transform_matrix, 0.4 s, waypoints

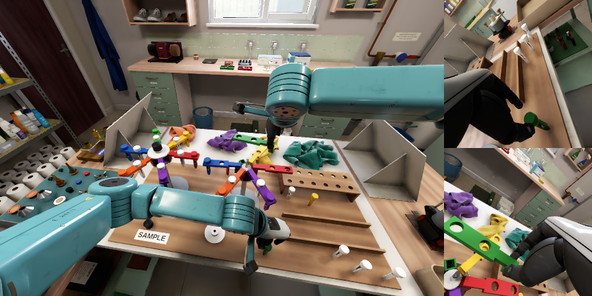R 520 -81 334, 5 1 -100, 94 -35 4, 3, tips 16 33 124, 18 58 125, 7 45 63. L 331 -103 105, 0 0 -100, -38 92 0, 17, tips 15 -24 124, 16 -69 125, 6 -43 74. Base. Head 8 41. Camera 132 12 631, 75 10 -65, 14 -99 0
right matrix: 0.350 0.936 0.047 0.520 0.936 -0.351 0.008 -0.081 0.024 0.041 -0.999 0.334; gripper: 0.003; thumb: 0.016 0.033 0.124; index: 0.018 0.058 0.125; middle: 0.007 0.045 0.063
left matrix: -0.924 -0.381 -0.002 0.331 -0.381 0.924 -0.004 -0.103 0.003 -0.003 -1.000 0.105; gripper: 0.017; thumb: 0.015 -0.024 0.124; index: 0.016 -0.069 0.125; middle: 0.006 -0.043 0.074
base: 0.000 0.000 0.000
head: 0.139 0.712

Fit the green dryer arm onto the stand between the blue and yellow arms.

right matrix: 0.618 0.784 0.063 0.528 0.785 -0.619 0.009 -0.043 0.046 0.043 -0.998 0.328; gripper: 0.000; thumb: 0.021 0.057 0.116; index: 0.020 0.039 0.117; middle: 0.007 0.045 0.062
left matrix: -0.924 -0.381 -0.002 0.331 -0.381 0.924 -0.004 -0.102 0.003 -0.003 -1.000 0.105; gripper: 0.018; thumb: 0.016 -0.024 0.124; index: 0.015 -0.069 0.125; middle: 0.006 -0.044 0.074
